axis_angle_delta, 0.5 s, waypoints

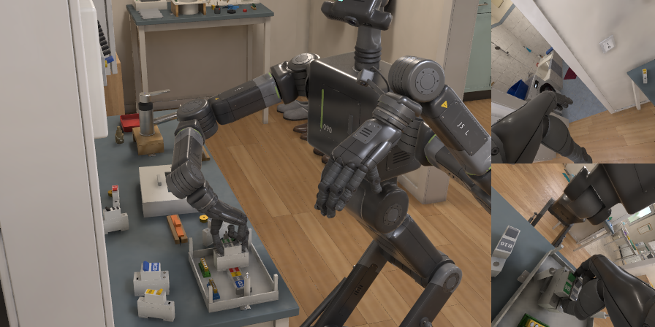R 379 -7 68, 4 21 -98, -97 26 1, 26, tips 15 18 124, 14 73 125, 6 45 63, -10 43 56, -22 42 51. L 408 445 447, 0 0 -100, -100 0 0, 96, tips 15 12 123, 21 -106 124, 4 -106 125, -13 -107 122, -28 -104 102. Base. Camera 1054 1177 991, -46 -77 -45, -86 51 1

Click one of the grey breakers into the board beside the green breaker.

right position: -0.1 -0.1 -0.1; rotation: -0.95 0.31 0.00 0.5; gripper: 1.1; thumb: 0.3 1.7 -0.3; index: 0.3 -1.6 -0.3; middle: 0.0 0.0 0.0; ring: -0.1 0.0 0.1; little: 0.1 0.0 0.0
left position: 0.1 0.0 0.0
base: 0.0 0.0 0.0
